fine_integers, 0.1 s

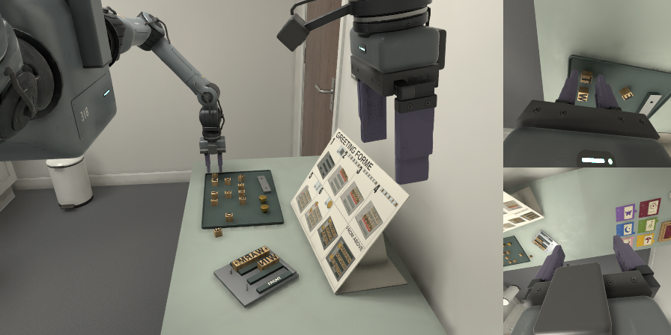R 512 -358 532, 15 -1 -99, -1 -100 1, 94. L 266 580 48, 0 0 -100, 100 2 0, 34. Base. Camera 348 -714 697, 4 89 -45, 100 -6 -2
51203,-35808,53239,31208,-130,2299,9400,26612,57960,4750,22002,22348,-14,3406,0,0,0

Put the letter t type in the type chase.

51204,-35805,53265,31209,-130,2300,9400,26628,57956,4606,22002,22347,-15,3406,2,-17,0
